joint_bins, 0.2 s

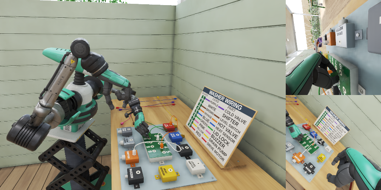R joints 110 73 -46 89 102 -108 -7, 428 -390 379, -1 0 -100, 85 53 -1, 16, tips 15 25 124, 15 68 126, 7 43 74, -10 40 66, -21 39 60. L joints 71 37 -71 119 50 -49 -37, 495 -57 61, 71 -13 -69, 21 98 4, 3, tips 17 -34 124, 16 -59 125, 6 -45 65, -10 -42 59, -21 -40 53. Torso joints 205. Base. Camera 593 -904 594, -14 94 -32, 99 15 0

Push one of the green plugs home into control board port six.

128 128 128 128 128 128 128 42 128 128 128 128 128 128 128 128 128 128 128 128 128 128 128 128 128 128 129 127 128 129 1 128 126 128 128 130 128 128 128 128 128 128 128 128 128 128 128 128 128 128
